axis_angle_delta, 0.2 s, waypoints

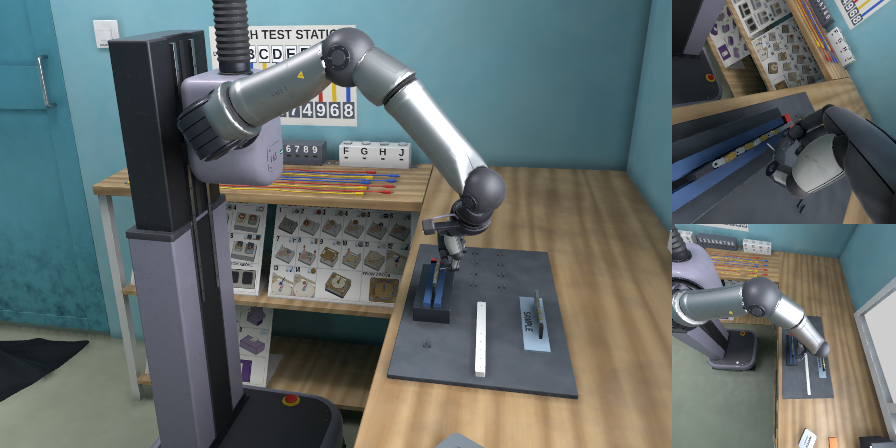R 491 -145 55, 0 0 -100, -41 91 0, 0, tips 15 33 90, 16 43 91, 5 38 54, -8 35 48. Base. Camera 565 -1156 537, -25 90 -37, 97 26 -3

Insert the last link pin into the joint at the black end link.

position: 0.0 0.0 0.9; rotation: -0.54 -0.22 -0.81 0.2; thumb: 0.1 0.4 -0.2; index: 0.0 -0.2 -0.1; middle: 0.0 0.0 0.0; ring: 0.0 -0.1 0.1
base: -0.1 0.0 0.0
